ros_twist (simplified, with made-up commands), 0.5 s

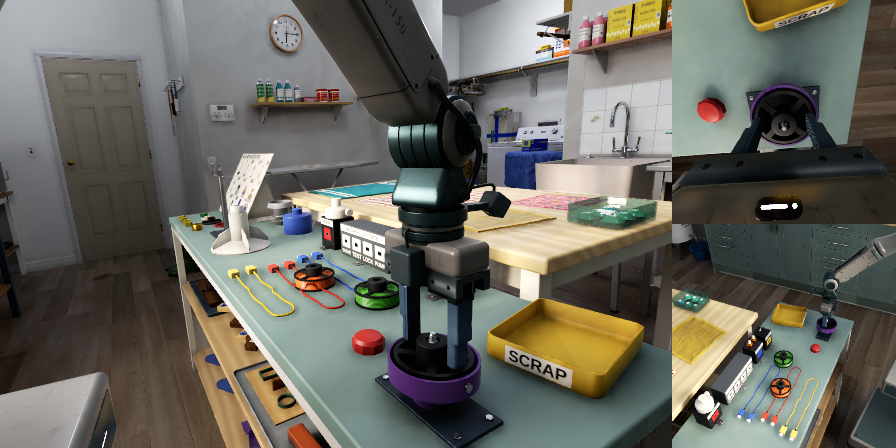R 524 38 77, 0 0 -100, 13 -99 0, 62. Base. Camera 291 -290 300, 35 91 -21, 93 -37 -6

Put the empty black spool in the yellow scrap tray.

twist: {linear: {x: 0.000, y: 0.000, z: 0.000}, angular: {x: 0.00, y: 0.00, z: 0.00}}
gripper: {position: 0.000}
cmd_vel: {linear: {x: 0.000, y: 0.000}, angular: {z: 0.000}}
